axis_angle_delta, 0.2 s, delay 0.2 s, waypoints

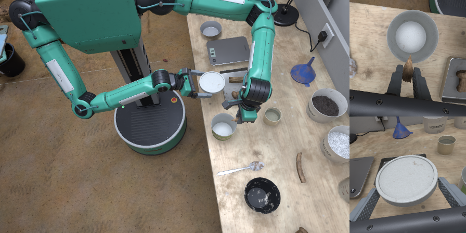R 292 391 138, -9 88 -47, 99 10 1, 108. L 473 503 131, 0 -13 -99, -100 6 -1, 19. Camera 860 290 1010, -44 -5 -90, 9 99 -10

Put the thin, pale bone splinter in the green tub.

right position: 0.0 0.0 0.1; rotation: -0.12 -0.99 0.02 0.4; gripper: 10.0
left position: -0.4 -3.2 0.2; rotation: 0.09 -0.01 -1.00 2.3; gripper: 1.3
